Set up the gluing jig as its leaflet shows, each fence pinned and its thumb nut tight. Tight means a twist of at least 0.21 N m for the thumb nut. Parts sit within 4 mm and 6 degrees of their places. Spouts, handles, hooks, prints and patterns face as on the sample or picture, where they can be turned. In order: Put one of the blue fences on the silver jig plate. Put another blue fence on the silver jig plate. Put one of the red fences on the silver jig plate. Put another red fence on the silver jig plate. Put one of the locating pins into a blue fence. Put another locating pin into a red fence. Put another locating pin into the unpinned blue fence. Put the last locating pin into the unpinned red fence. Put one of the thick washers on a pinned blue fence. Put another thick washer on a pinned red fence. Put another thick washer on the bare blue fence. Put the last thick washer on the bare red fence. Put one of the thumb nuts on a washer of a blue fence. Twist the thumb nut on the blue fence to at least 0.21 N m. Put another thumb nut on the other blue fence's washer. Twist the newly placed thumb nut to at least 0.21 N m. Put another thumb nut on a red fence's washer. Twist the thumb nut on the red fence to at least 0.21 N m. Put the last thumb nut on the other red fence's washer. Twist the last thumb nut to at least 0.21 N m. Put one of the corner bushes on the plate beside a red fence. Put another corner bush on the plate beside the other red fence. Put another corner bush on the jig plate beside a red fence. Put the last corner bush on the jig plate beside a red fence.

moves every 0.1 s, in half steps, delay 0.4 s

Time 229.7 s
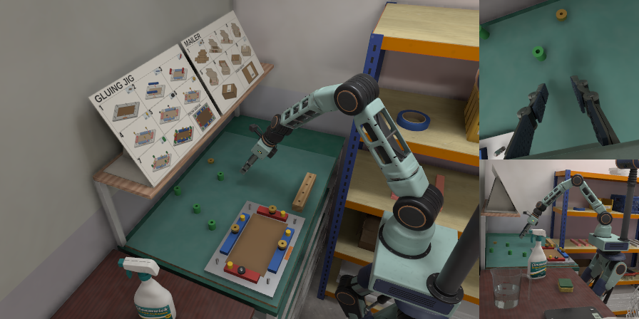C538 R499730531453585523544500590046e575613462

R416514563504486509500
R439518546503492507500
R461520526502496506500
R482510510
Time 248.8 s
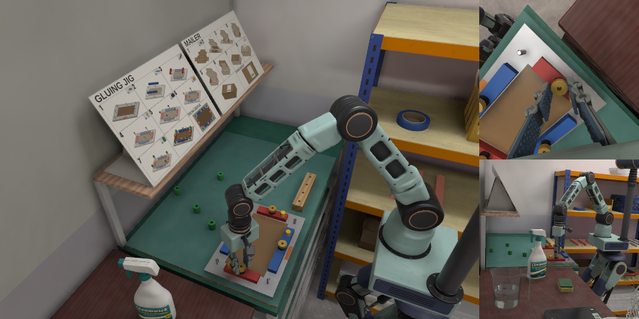C538 R496733411500600500412500452029e564609426

R500500500501610502500
R501498502500604500500
R501498502500592500500
R500498500500574500500
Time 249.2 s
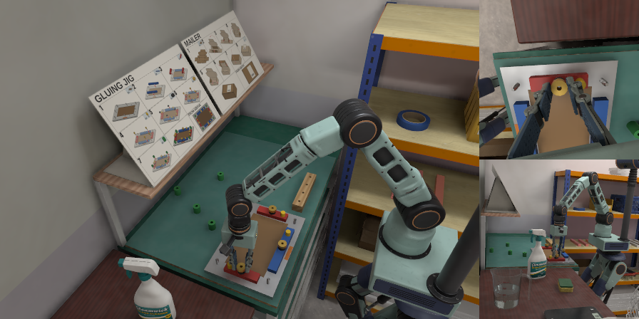C538 R496733411500600500405500532029e565609419

R500498500500544500500
R500498500500516500500
hold
hold
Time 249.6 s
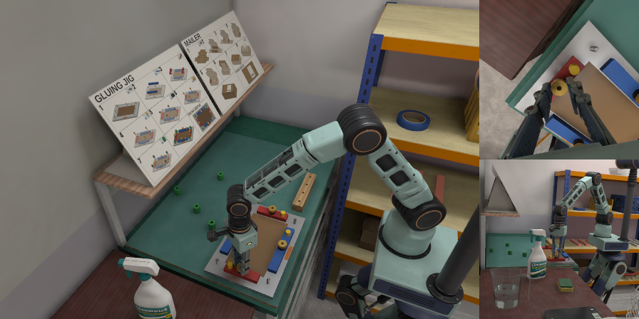C538 R495733411500600500454500589029e565609413

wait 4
R500496500500474500510
R500494500500446500506e501496523
R500494500500422500500
R501496502502402499500
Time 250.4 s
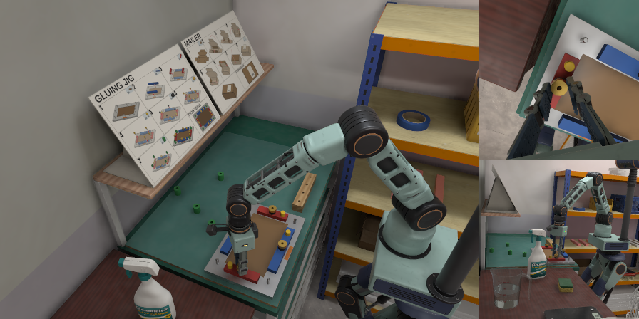C538 R495733412500600500472500596029e565609411

R502498499502394499500
R502498499500392500500
R500498500500390500500
R500500500500392500500
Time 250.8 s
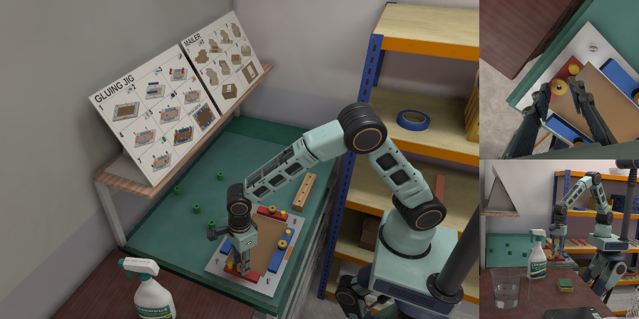C538 R495732412500600500440500580035e566608415

R500500500500392500500
R500500500500388500500e496504537
R500500500502390499500
R500502500502390499500
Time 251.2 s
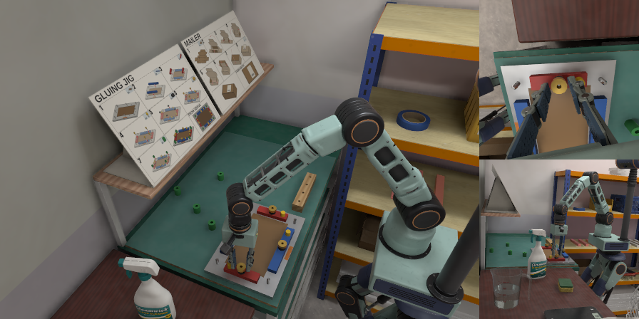C538 R496732411500600500401500511035e566608421

R500502500501392497500
R501500502501390497500
R500500500500390500500e498510540
R502500499500390500500
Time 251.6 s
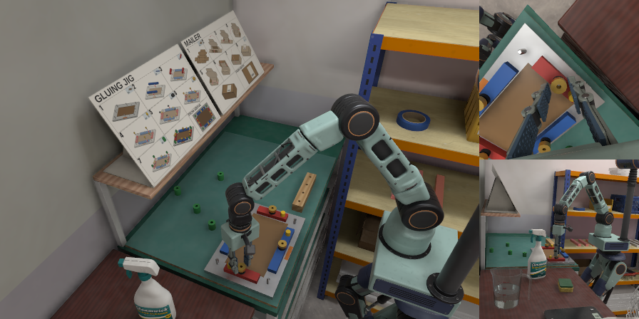C538 R496732411500600500424500435035e565609427

R501500502500392500500
R500500500502392499500
R500502500501390497500
R500500500501390497500
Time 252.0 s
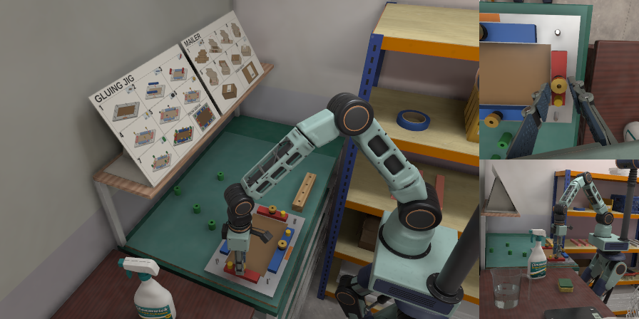C538 R496732411500600500497500400035e564611435

R498500501500392500500e493518540
R500500500500390500500
R500502500501390497500
R500500500501392497500
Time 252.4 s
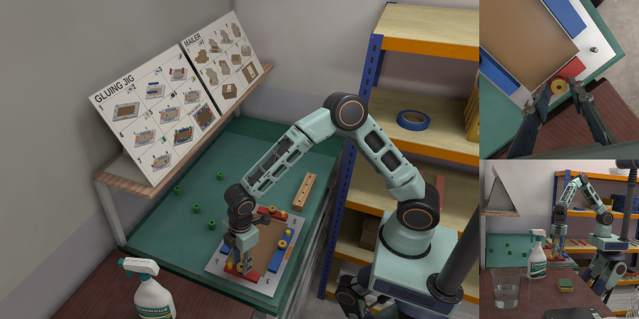C538 R496732411500600500571500430035e563613442

R500500500500390500500
R500502500500392500500e494528537
R499504498500392500500
R498504501501396497500
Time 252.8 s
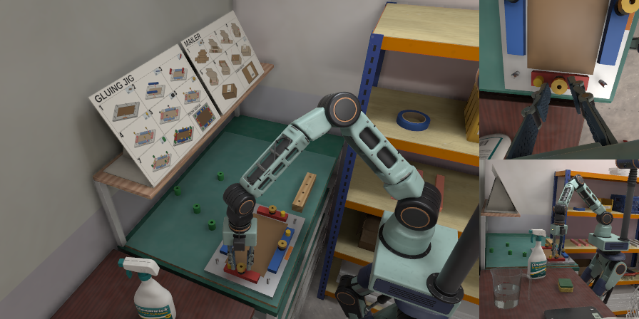C538 R496732411500600500600500504035e562618450

R500504500501408497500
R500504500500428500500
R500502500500458500500
R502500499500484500500
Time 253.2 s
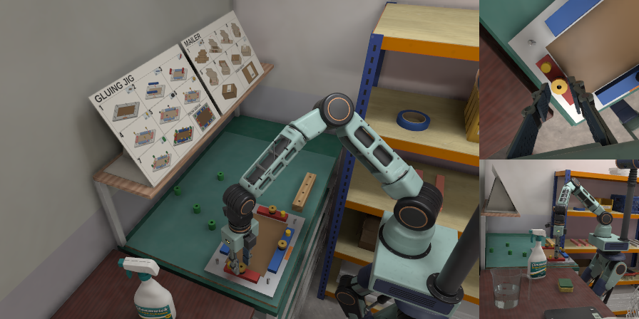C538 R495732411500600500565500576035e560623457

R499500498
hold
hold
hold
